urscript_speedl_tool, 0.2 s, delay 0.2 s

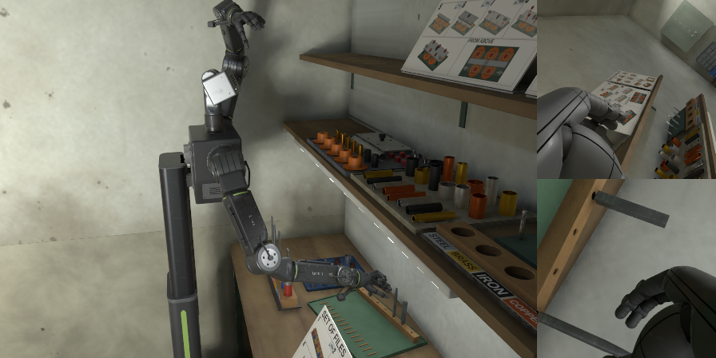R 398 894 1379, 83 46 -32, 35 2 94, 33, tips 12 16 104, 20 62 105, 6 62 105, -8 34 55, -18 33 50. L -56 28 1516, 40 80 -46, -34 59 73, 81, tips 13 10 103, 18 -89 104, 3 -90 105, -11 -90 102, -24 -88 86. Base. Camera 1816, -1 32 95, 100 2 0

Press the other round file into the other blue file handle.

speedl(in_tool([0.000, -0.001, -0.001, 0.00, 0.00, 0.00]), a=5) # right
rq_move(151) # right
set_thumb([0.000, 0.000, 0.000]) # right
set_index([0.000, 0.000, 0.000]) # right
set_middle([0.000, 0.000, 0.000]) # right
set_ring([0.000, 0.000, 0.000]) # right
set_little([0.000, 0.000, 0.000]) # right
speedl(in_tool([0.003, 0.001, -0.001, 0.00, 0.00, 0.00]), a=5) # left
rq_move(0) # left
set_thumb([0.000, 0.000, 0.000]) # left
set_index([0.000, 0.000, 0.000]) # left
set_middle([0.000, 0.000, 0.000]) # left
set_ring([0.000, 0.000, 0.000]) # left
set_little([0.000, 0.000, 0.000]) # left
set_base([0.000, 0.000, 0.00])
